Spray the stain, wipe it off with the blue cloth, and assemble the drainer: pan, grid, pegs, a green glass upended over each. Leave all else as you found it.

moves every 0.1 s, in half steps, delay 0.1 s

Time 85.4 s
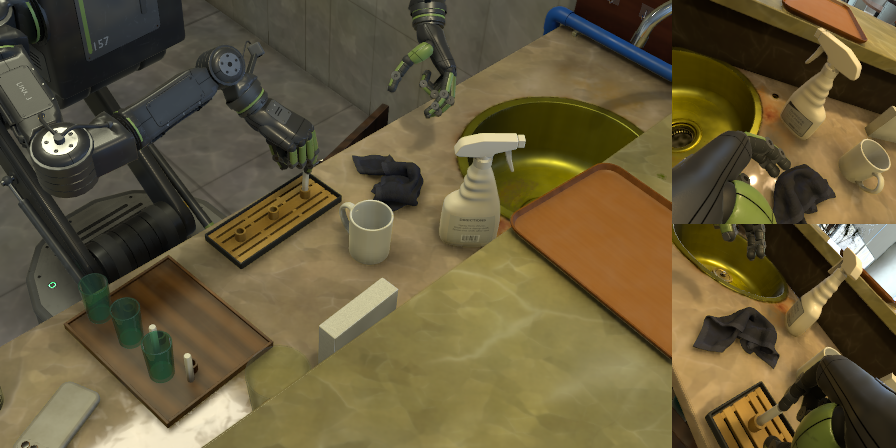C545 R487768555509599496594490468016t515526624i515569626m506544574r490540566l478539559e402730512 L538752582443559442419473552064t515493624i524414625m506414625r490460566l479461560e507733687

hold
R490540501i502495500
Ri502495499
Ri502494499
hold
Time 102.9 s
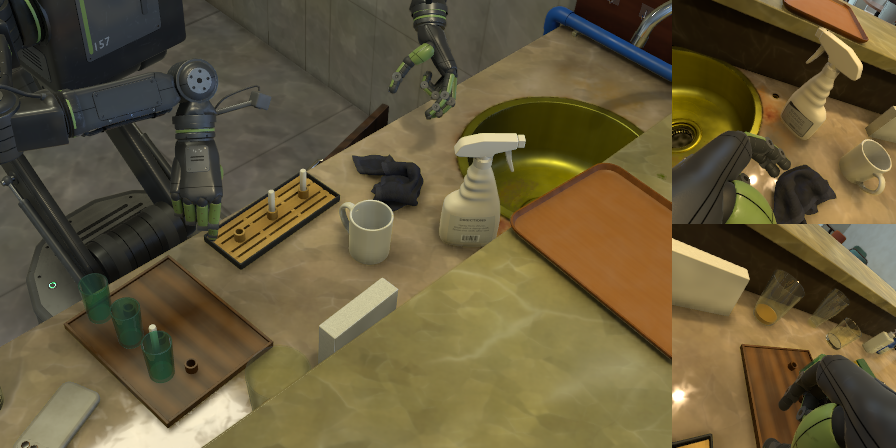C545 R454757505501600496502496400018t515524624i515569625m507544574r490540566l478539559e382704503 L539753582443559442419473552064t515493624i524414625m506414625r490460566l479461560e507733688

R473498452501536502500e498476504
R473498452500536500500e495474504
R473500452500538500500e498478504
R473498452502538499500e502478506
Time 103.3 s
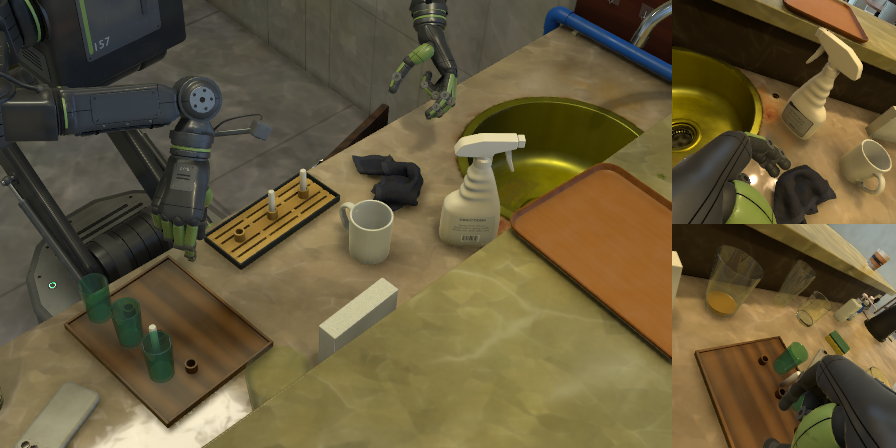C545 R449757494499600497474497403018t515524624i515569625m507544574r490540566l478539559e381699503 L539753582443559442419473552064t515493624i524414625m506414625r490460566l479461560e507733688

R475498453502536499500e504486505
R475498453500536500500e504490505
R473498452501536502500e508486506
R475498450501538502500e510494505
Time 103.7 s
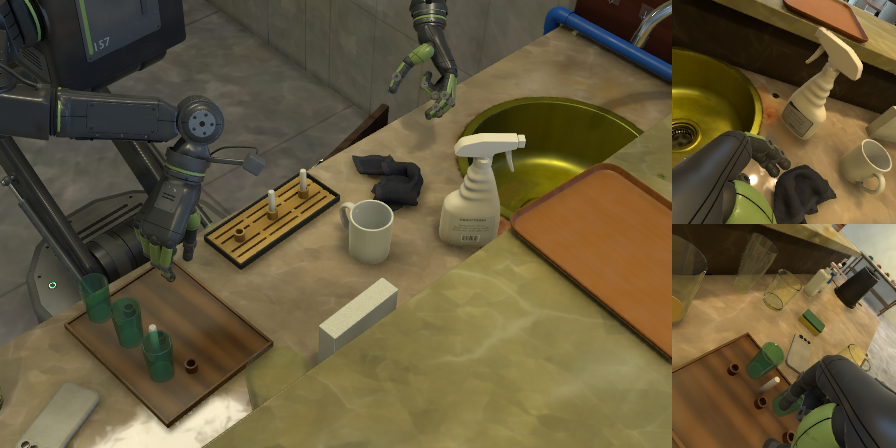C545 R443757483499600499448499414018t515524624i515569625m507544574r490540566l478539559e381696504 L539753582443559442419473552064t515493624i524414625m506414625r490460566l479461560e507733688

R476498452502538499500e508506501
R473500452502536499500e507510499
R472502453500534500500
R476512457500528500500
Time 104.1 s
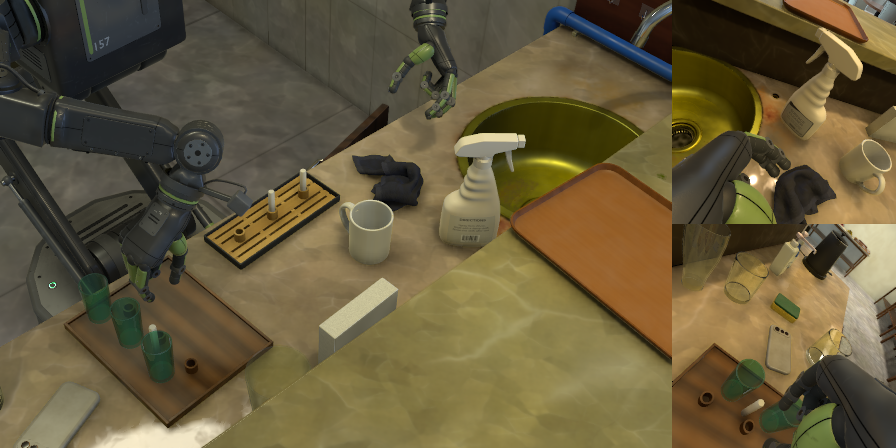C545 R438757473499600500427500432018t515524624i515569625m507544574r490540566l478539559e383697504 L539753582443559442419473552064t515493624i524414625m506414625r490460566l479461560e507733688

R481522463500522500500
R487524477500512500500
R492522488500504500500
R493512495
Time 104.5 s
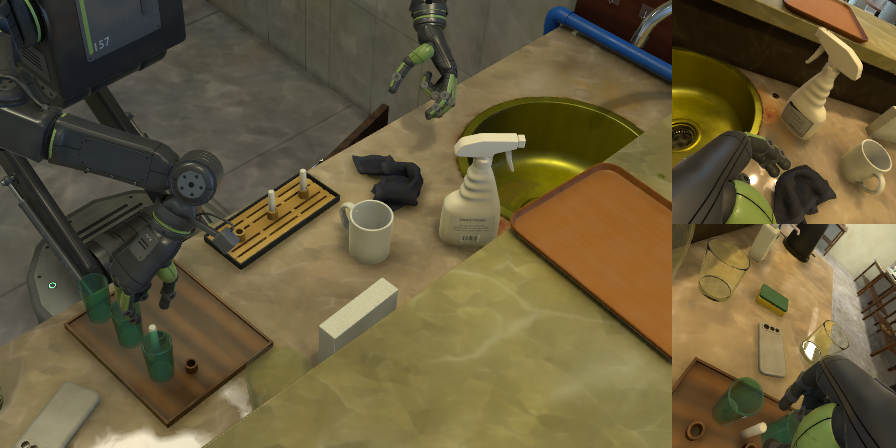C545 R436762467499600501420500440018t515524624i515569625m507544574r490540566l478539559e384701504 L539753582443559442419473552064t515493624i524414625m506414625r490460566l479461560e507733688

hold
hold
hold
R498506501
R500516503t500505500i500495500
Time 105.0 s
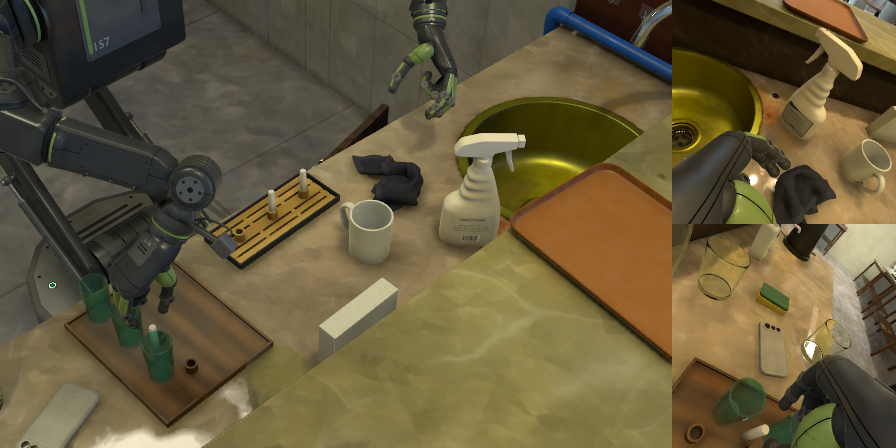C545 R435763467499600501420500440018t515524624i515569625m507544574r490540566l478539559e384702504 L539753582443559442419473552064t515493624i524414625m506414625r490460566l479461560e507733688

R500526503
R500534503t500501500i500499500
R498532501t501505499i501495499m500500498r500500499l501500499
R497524500t500504500i500495500m499500500r500500501l501500500
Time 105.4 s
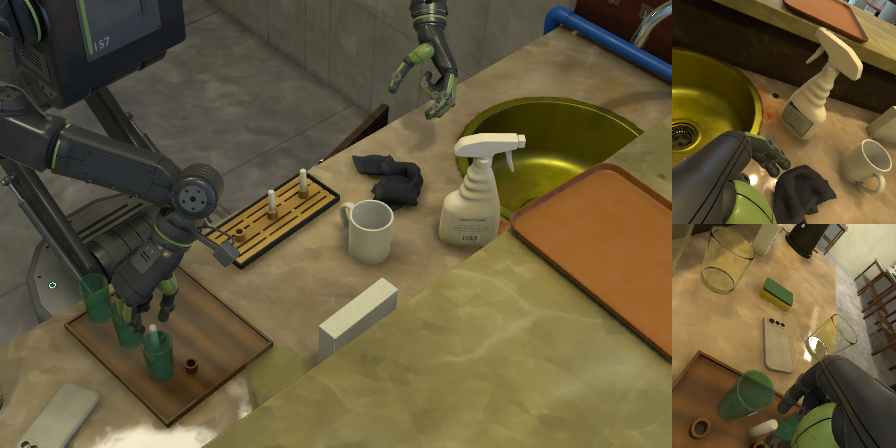C545 R436770468499600501420500440013t515527624i515566625m507544574r490540566l478539559e385705504 L539753582443559442419473552064t515493624i524414625m506414625r490460566l479461560e507733688

R497514500t500503500i500496500r500500501
Rt500502501i500497501m500500501r500500501
R498500501t500503500i500496500
Rt500504500i500495500
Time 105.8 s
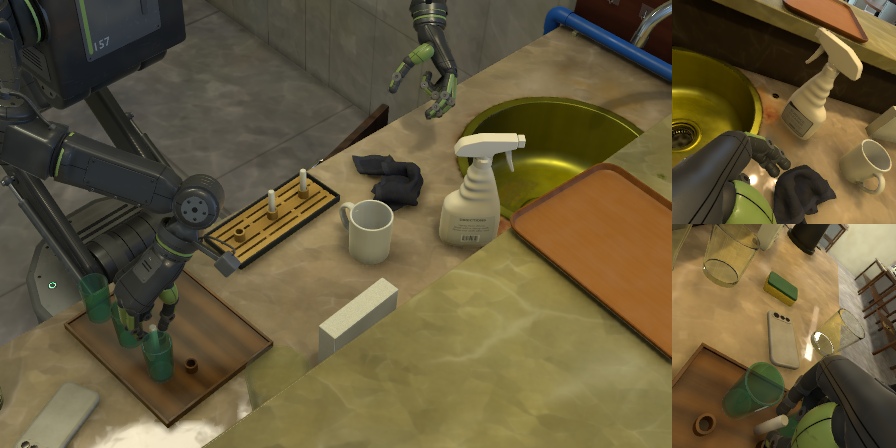C545 R436773467499600501420500440007t515531624i515561626m506544574r490540566l479539559e385706503 L539753582443559442419473552064t515493624i524414625m506414625r490460566l479461560e507733688

Rt500505500i501494500
Rt500504500i501495500
Rt500502500i500497499r500500499
Rt501506498i501493497m500500498r500500497l500500498
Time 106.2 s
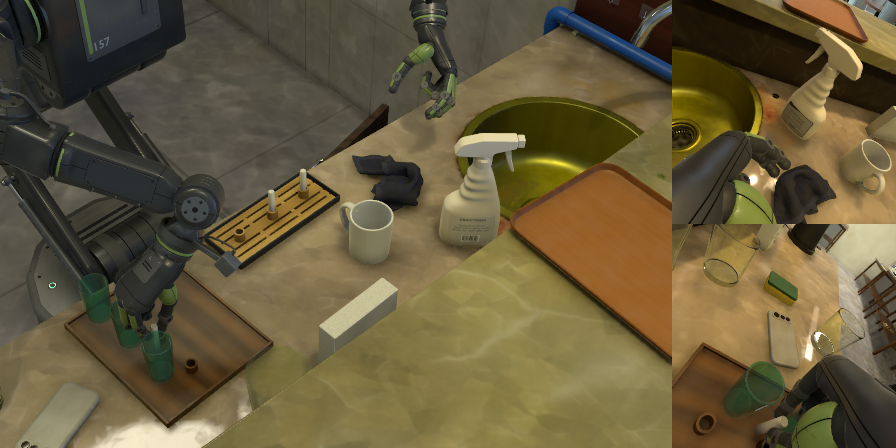C545 R436773468499600501420500440002t515534625i516557626m506544574r490540566l479539559e385706503 L539753582443559442419473552064t515493624i524414625m506414625r490460566l479461560e507733688

Rm500500497
Rt501509497i502491497m500500497r500500497l500500497
R497498500m500500497r500500497
Rm500500497r500500497l500500498
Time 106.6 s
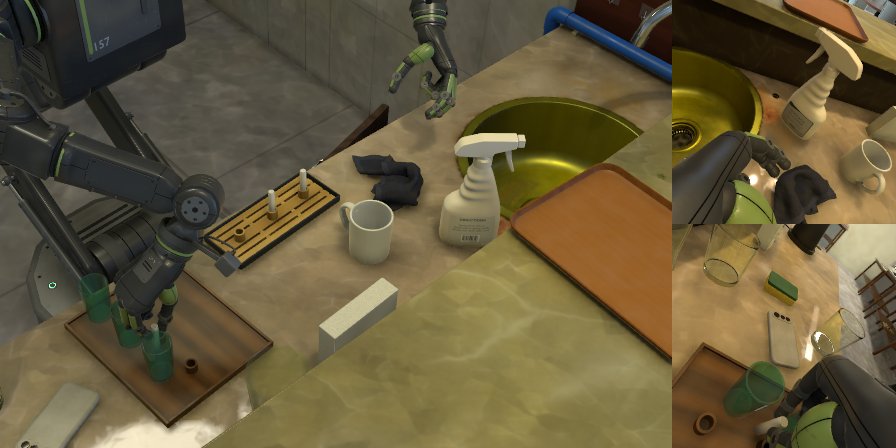C545 R436773468499600501420500440000t515535624i516556626m507544571r490540563l479540557e385706503 L539753582443559442419473552064t515493624i524414625m506414625r490460566l479461560e507733688

R497496500t500508498m500500497r500500497l500501498
R497488500
R497476500m500500497r500501497l500501498
R497456500
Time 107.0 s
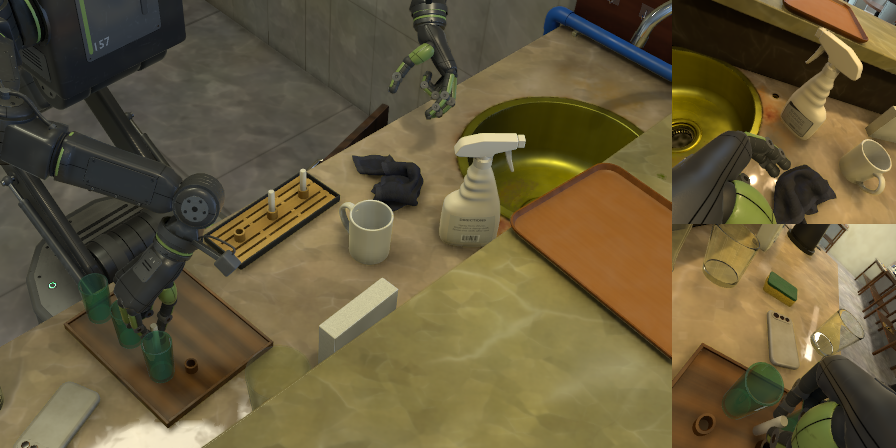C545 R436771467499600501420500440000t515535624i517556626m507544568r490540560l479540554e385705503 L539753582443559442419473552064t515493624i524414625m506414625r490460566l479461560e507733688

R498436501
R501422504500498500500t501508498m500501498r500501499l500500499
R505420512500494500500
R509440522499484498500
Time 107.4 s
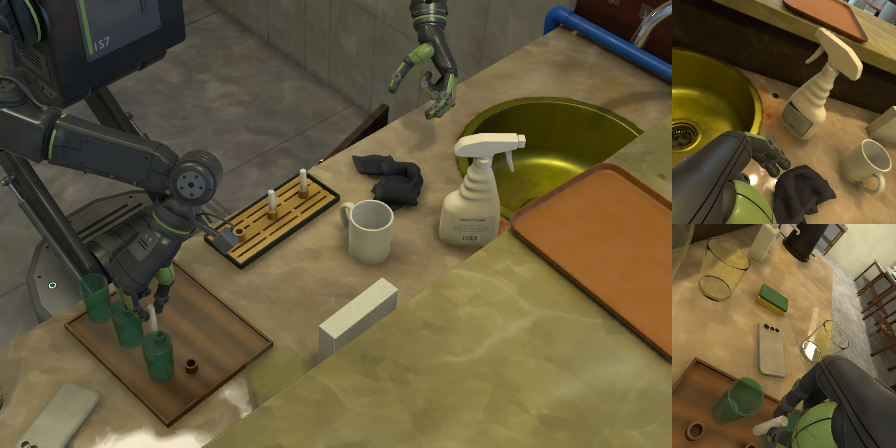C545 R436757468499600501421500439001t515535624i517556626m507545565r490541558l478541553e383698505 L539753582443559442419473552064t515493624i524414625m506414625r490460566l479461560e507733688

R512464532500474500500e491464508
R515484535500468500500e489464509
R516494539500464500500e488474505
R515498538502462499500
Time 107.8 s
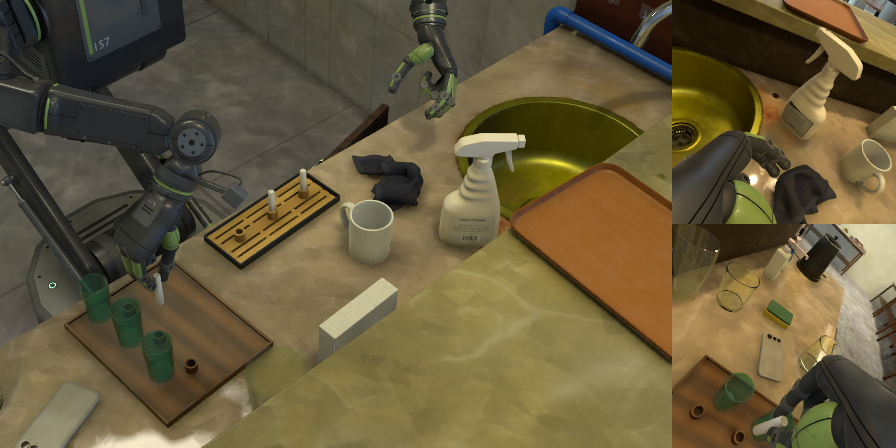C545 R440750475499600500435500424001t515535624i517556626m507545565r490542558l478541553e381691506 L539753582443559442419473552064t515493624i524414625m506414625r490460566l479461560e507733688

R515500538502462499500
R516500539502462499500
R517498538502462499500
R516498539502464499500
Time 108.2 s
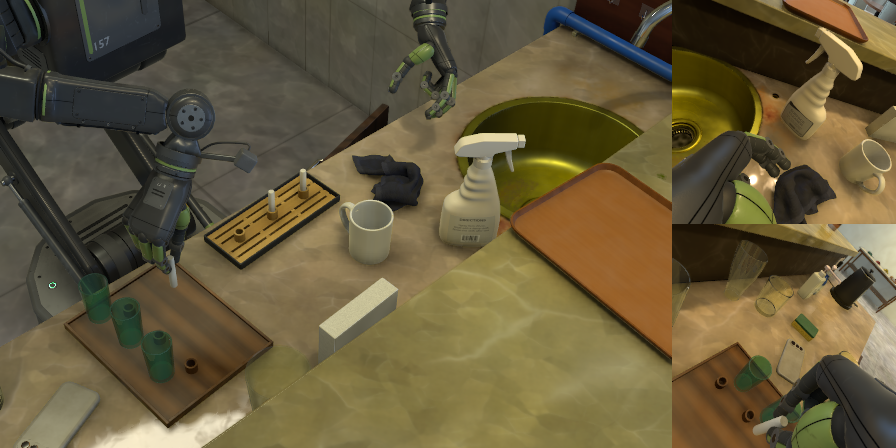C545 R444750484500600500460500409001t515535624i517556626m507545565r490542558l478541553e378689506 L539753582443559442419473552064t515493624i524414625m506414625r490460566l479461560e507733688

R516498539500464500500
R516498539500462500500
R516498539502462499500
R516498539502462499500
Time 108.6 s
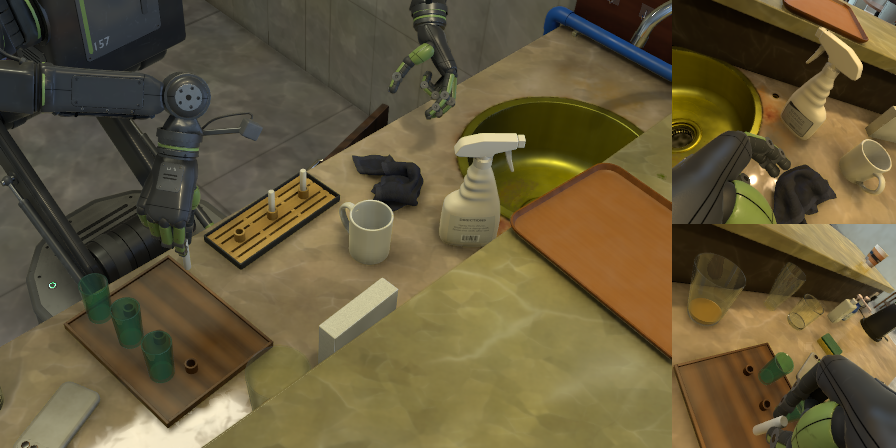C545 R448750492499600500487500401001t515535624i517556626m507545565r490542558l478541553e376688506 L539753582443559442419473552064t515493624i524414625m506414625r490460566l479461560e507733688

R517498538502462499500
R516498539502462499500t502508498i500492498r500501499
R515498538499462498500
R515498538499462498500
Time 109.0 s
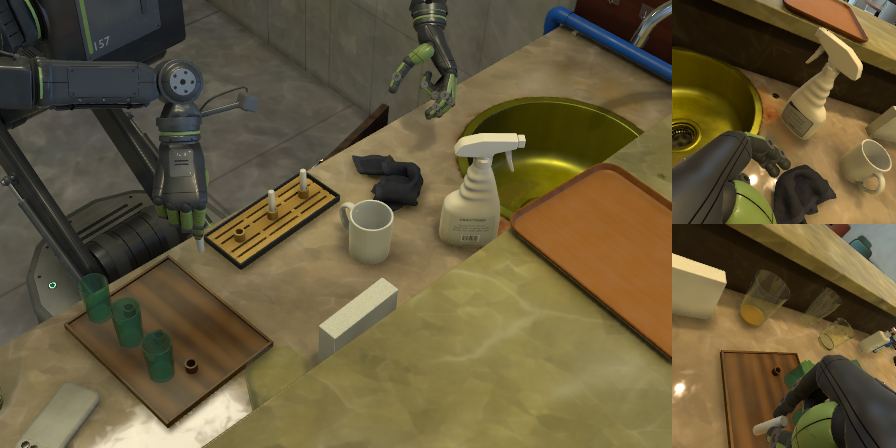C545 R452750501500600500516501401001t516535624i516556626m507545565r490542557l478541552e374688505 L539753582443559442419473552064t515493624i524414625m506414625r490460566l479461560e507733688

R516498539502462499500
R516498539502462499500
R516498539502462499500
R516498539502462499500
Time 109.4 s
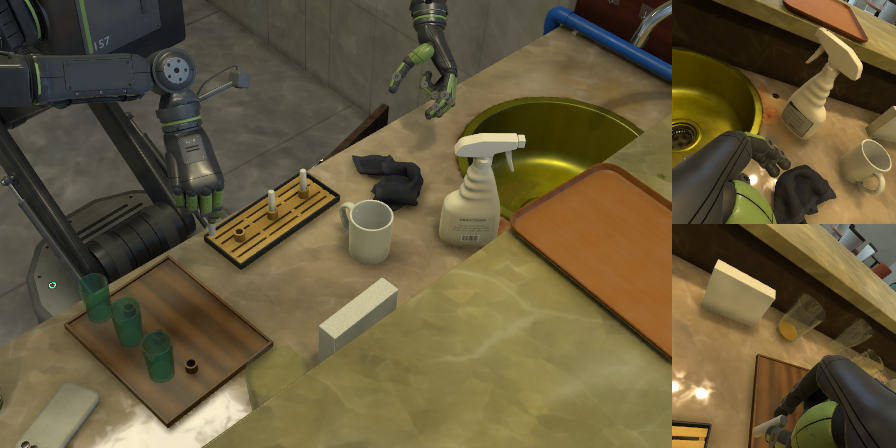C545 R456750509500600500544500410001t516535624i516556626m507545565r490542557l478541552e373688505 L539753582443559442419473552064t515493624i524414625m506414625r490460566l479461560e507733688

R516498536500464500500
R516504539500466500500
R517512541502468499500
R517530541502476499500
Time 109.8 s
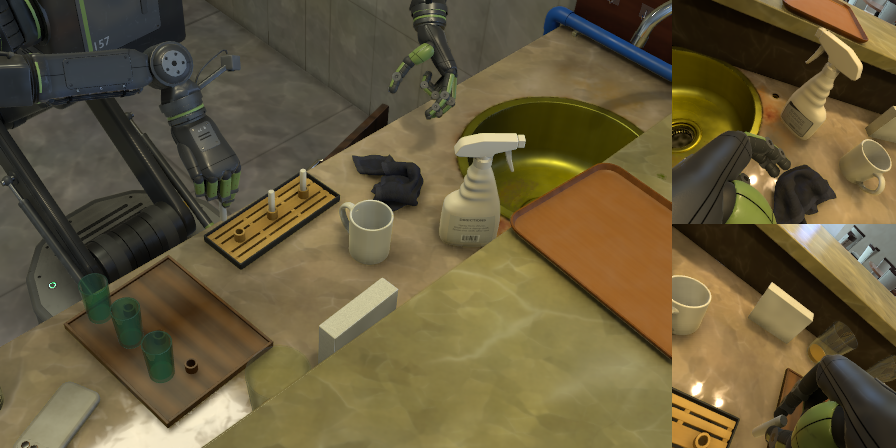C545 R460751518500600500566500425001t516535624i516556626m507545565r490542557l478541552e374690504 L539753582443559442419473552064t515493624i524414625m506414625r490460566l479461560e507733688

R515542538502486499500
R509542529502494499500
R505532517t499508498
R501518507
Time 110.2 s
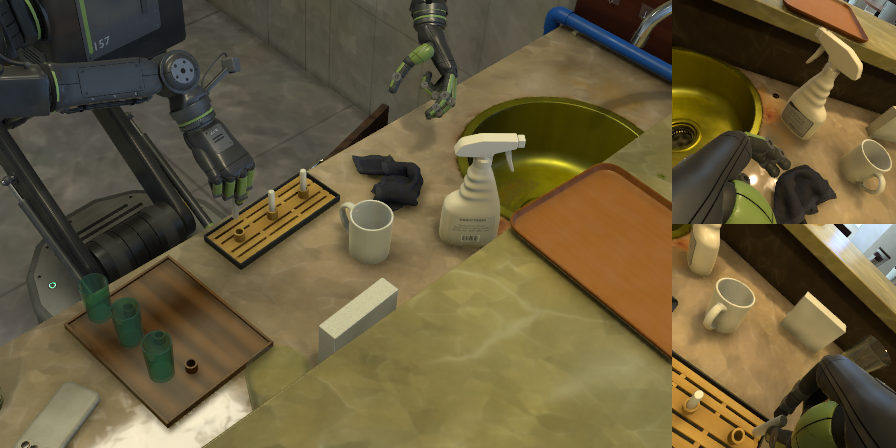C545 R463760525500600501573501432001t516535625i516556626m507545565r490542557l478541552e379694504 L539753582443559442419473552064t515493624i524414625m506414625r490460566l479461560e507733688

hold
hold
hold
hold
R498502501497500500500t501509497i502489496
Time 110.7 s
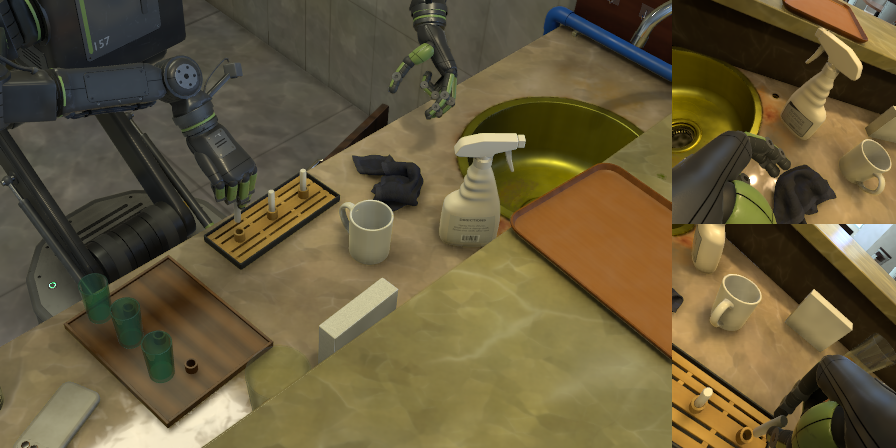C545 R464761526500600501573501432001t515535625i516557626m507545565r490542557l478541552e380694504 L539753582443559442419473552064t515493624i524414625m506414625r490460566l479461560e507733688

R497510503493500498500t501511496i502487495m500500499l500501499
R497518505493498498500t501512496
R497520505493498498500m500500498r499501499
R498518504495500497500
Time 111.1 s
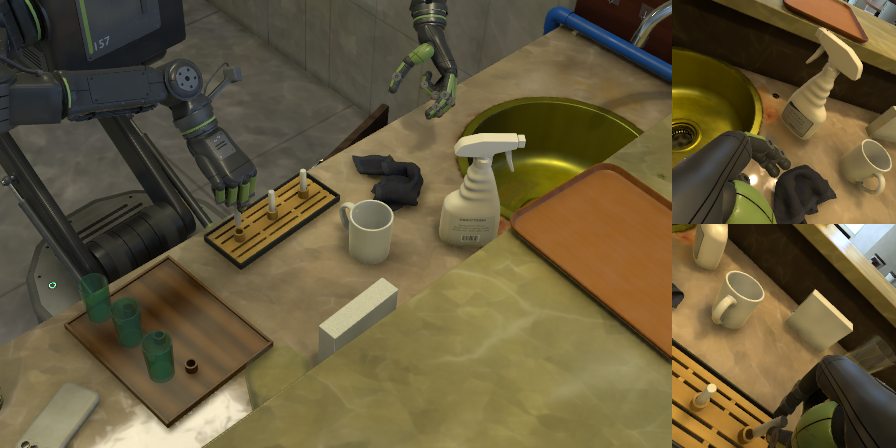C545 R464765526501600496574496433001t515535624i516556626m507545564r490543557l478542552e382696505 L539753582443559442419473552064t515493624i524414625m506414625r490460566l479461560e507733688

R497516503
R496514501
R497512500
R499510498
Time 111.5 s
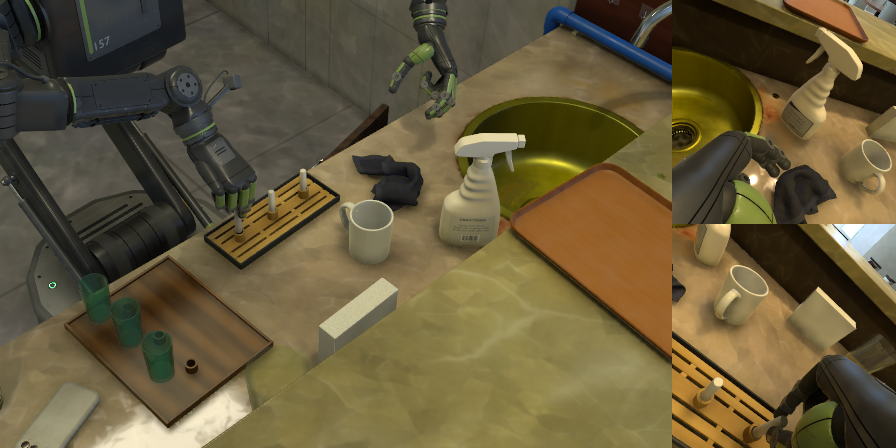C545 R464769527502600495573495432000t515535624i516556626m507545563r489543556l478542551e383698504 L539753582443559442419473552064t515493624i524414625m506414625r490460566l479461560e507733688

R499508498
R496508498
R496510498
hold
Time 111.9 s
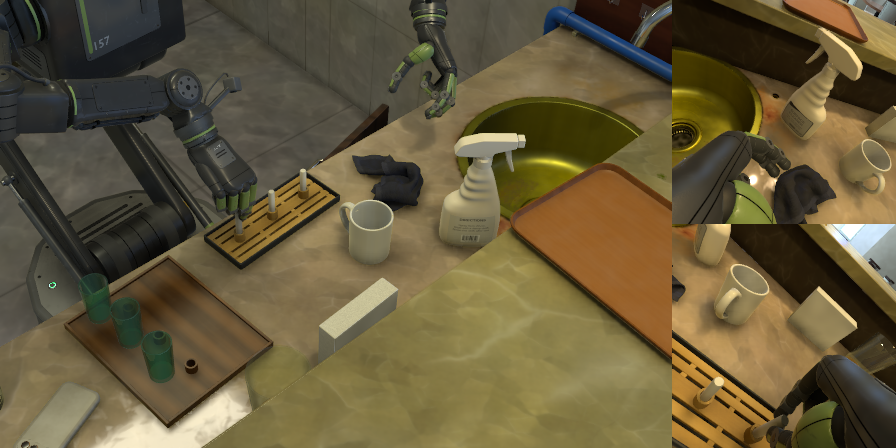C545 R464769526503600495573495432000t515535624i516556626m507545563r489543556l478542551e383699504 L539753582443559442419473552064t515493624i524414625m506414625r490460566l479461560e507733687

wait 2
R497502500
Rt501509498i502490497
R497500500t500503499i500497499
R497498500t500499500i500501500
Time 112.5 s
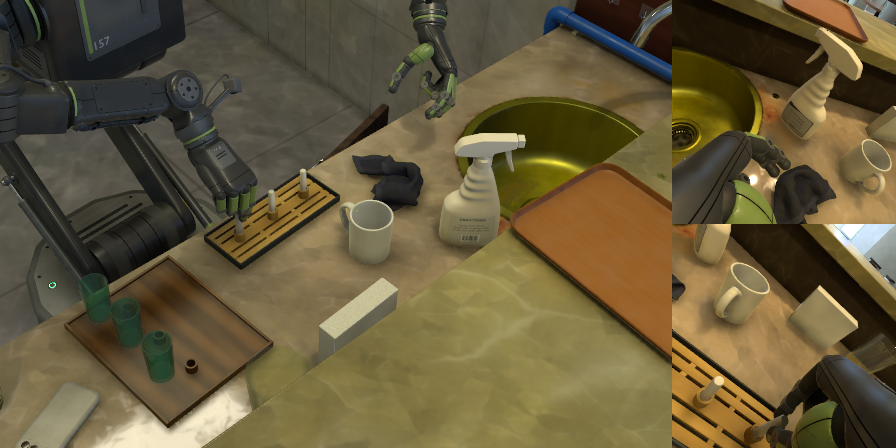C545 R464769526502600495573495432001t515535624i516556626m507545563r489543556l478542551e383699504 L539753582443559442419473552064t515493624i524414625m506414625r490460566l479461560e507733687

Rt500497500i499503500
R497496500t500495500i499505500
R497488500t500489500i499512499m500499505r500498503l501498503
R497476500t500492500i499510499m500499504r500499503l500499503
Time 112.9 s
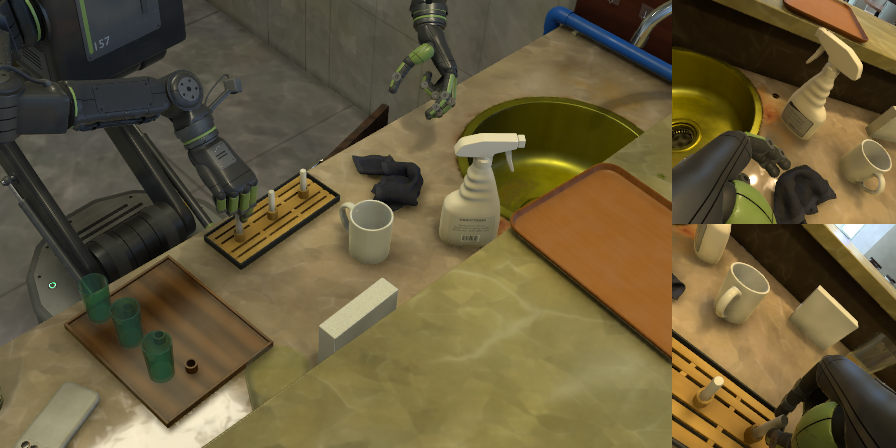C545 R464769526502600495573495432007t515531624i515560626m507545563r489543556l478542551e383698504 L539753582443559442419473552064t515493624i524414625m506414625r490460566l479461560e507733688

R494470502t500496500i500506500m500499508r500498506l500499504
R491468508i500501500m500500504r500499503
R483478515t500501500m500501504r500500502
R480490520m500500502r500500502l501500502
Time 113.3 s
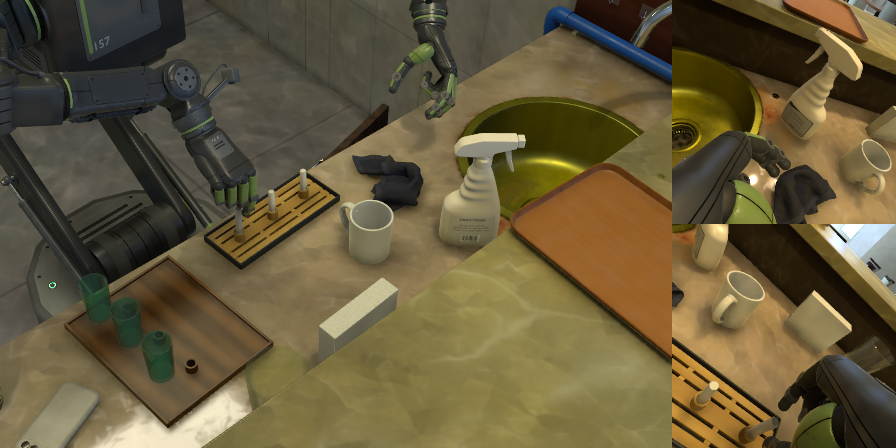C545 R463763527502600495573495432016t515525624i515568626m507544570r490541562l478540556e381695505 L539753582443559442419473552064t515493624i524414625m506414625r490460566l479461560e507733688

R485500516m499500502
R489504509m499500502r500500502
R493510504m500500502r500500502l500500501
R496514501m500500502l500500501
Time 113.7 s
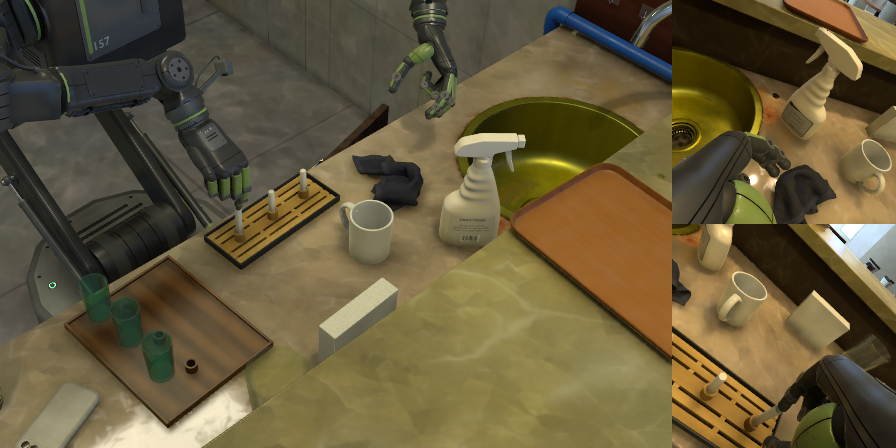C545 R460764530502600495573495432016t515526624i515568625m506544572r490541564l478540557e381695504 L539753582443559442419473552064t515493624i524414625m506414625r490460566l479461560e507733688

R497516500
R496522501r500499501
R494528500l501499501
R493532498e508510501
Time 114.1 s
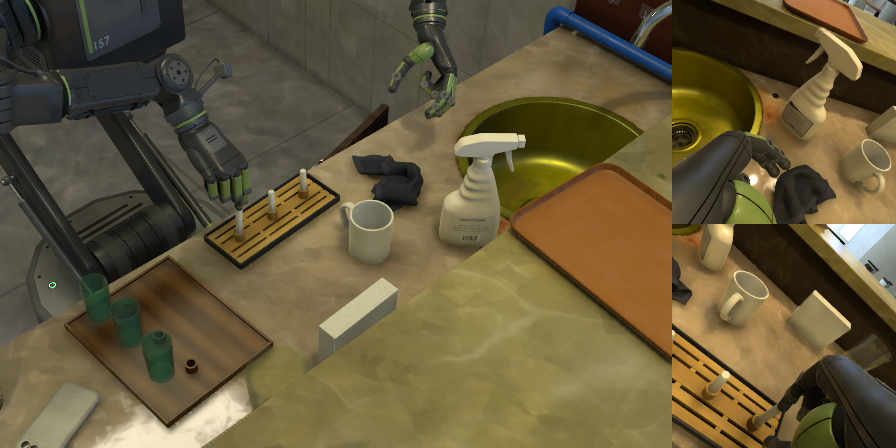C545 R460766530504600494573493432015t515526624i515567625m506544574r490540565l478540558e382697504 L539753582443559442419473552064t515493624i524414625m506414625r490460566l479461560e507733687

R493534498
R494532500
R493534501
R492536499i500503502
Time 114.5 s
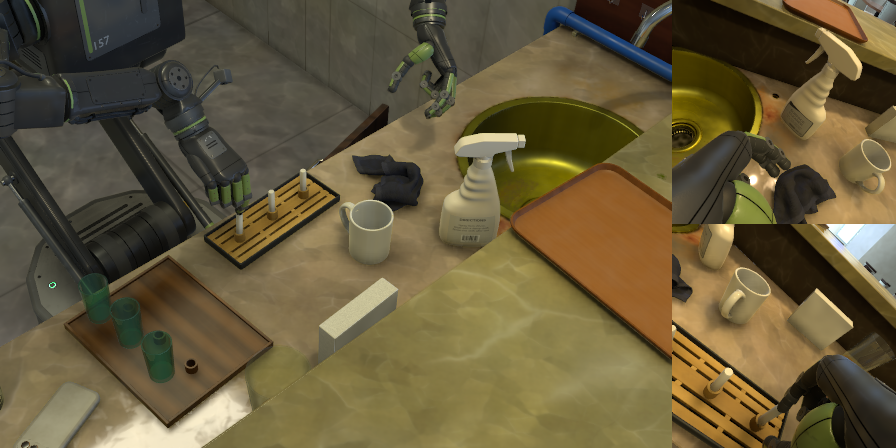C545 R461768530505600493573492433014t515526624i515566624m506544574r490540566l479539559e382697504 L538752582443559442419473552064t515493624i524414625m506414625r490460566l479461560e507733687

hold
hold
Ri499505503
Ri499506503
hold
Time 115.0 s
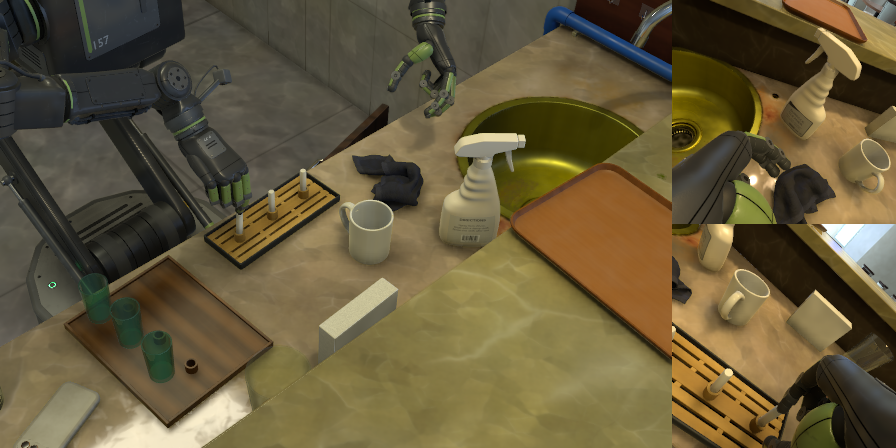C545 R461768530506600493573490433014t515526624i515565625m506544574r490540566l479539559e382698504 L538752582443559442419473552064t515493624i524414625m506414625r490460566l479461560e507733687

R492532499i500507502
R493524498
R493508498i500507501
R495490497i499507501
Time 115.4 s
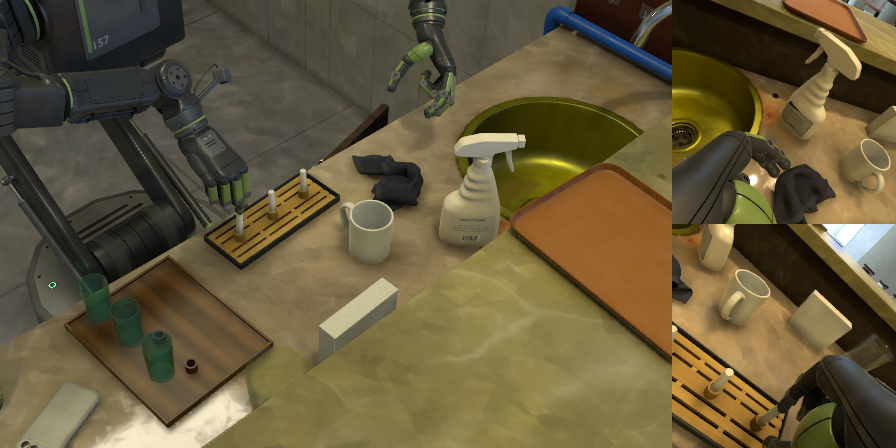C545 R461767530505600493573492433015t515526624i515567626m506544574r490540566l479539559e382697504 L538752582443559442419473552064t515493624i524414625m506414625r490460566l479461560e507733687

R493464492501502504500
R485442486501504502500t500496500i500504499
R469444474501510502500t500484500i500512499
R454456460501516502500t500479500i500517499
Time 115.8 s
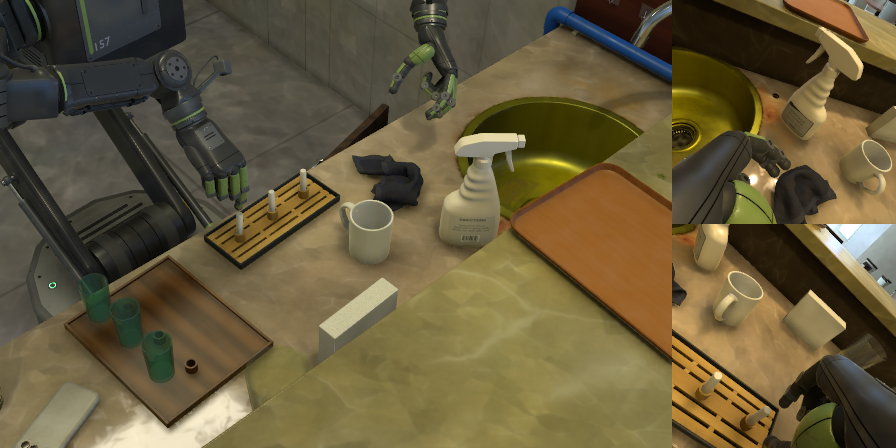C545 R458759528502600495572495431020t515524624i515574626m506544574r490540566l479539559e376692504 L539753582443559442419473552064t515493624i524414625m506414625r490460566l479461560e507733688

R442474449503524500500
R434490440503532500500i500507499
R432498437501536502500e442502495
R432498437501536502500e438502496
